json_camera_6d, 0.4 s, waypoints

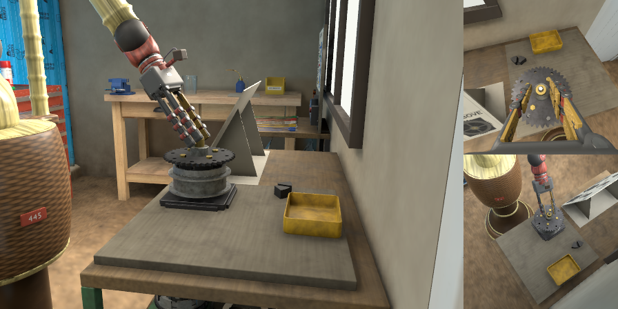R -81 -49 910, 56 83 -4, -40 23 -89, 42. Base. Camera 353, 0 -97 -25
{"arm": {"position": [-0.081, -0.049, 0.910], "rotation": [0.726, -0.510, -0.461, -0.403, 0.228, -0.886], "gripper": 0.042}, "base": [0.000, 0.000, 0.000]}

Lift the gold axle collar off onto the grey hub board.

{"arm": {"position": [-0.081, -0.049, 0.911], "rotation": [0.726, -0.510, -0.461, -0.403, 0.228, -0.886], "gripper": 0.010}, "base": [0.000, 0.000, 0.000]}
